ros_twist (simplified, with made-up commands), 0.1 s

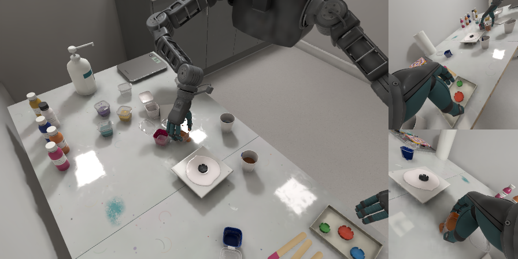R 583 15 37, -1 14 -99, 100 9 0, 49, tips 16 12 125, 21 75 126, 4 77 125, -13 75 122. L 504 642 122, -8 -12 -99, -78 62 -1, 66, tips 15 -6 125, 21 -87 125, 4 -88 125, -12 -88 122. Base. Camera 1065 478 787, -51 -44 -74, -65 76 0

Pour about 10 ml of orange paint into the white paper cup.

right_twist: {linear: {x: 0.000, y: 0.000, z: 0.000}, angular: {x: 0.00, y: 0.00, z: 0.00}}
right_gripper: {position: 0.070}
right_thumb: {thumb_x: 0.000, thumb_y: -0.048, thumb_z: 0.000}
right_index: {index_x: 0.000, index_y: 0.075, index_z: 0.000}
right_middle: {middle_x: 0.000, middle_y: 0.065, middle_z: -0.001}
right_ring: {ring_x: 0.000, ring_y: 0.066, ring_z: 0.000}
left_twist: {linear: {x: 0.000, y: 0.000, z: 0.000}, angular: {x: 0.00, y: 0.00, z: 0.00}}
left_gripper: {position: 0.067}
left_thumb: {thumb_x: 0.000, thumb_y: 0.000, thumb_z: 0.000}
left_index: {index_x: 0.000, index_y: 0.000, index_z: 0.000}
left_middle: {middle_x: 0.000, middle_y: 0.000, middle_z: 0.000}
left_ring: {ring_x: 0.000, ring_y: 0.000, ring_z: 0.000}
cmd_vel: {linear: {x: 0.000, y: 0.000}, angular: {z: 0.00}}
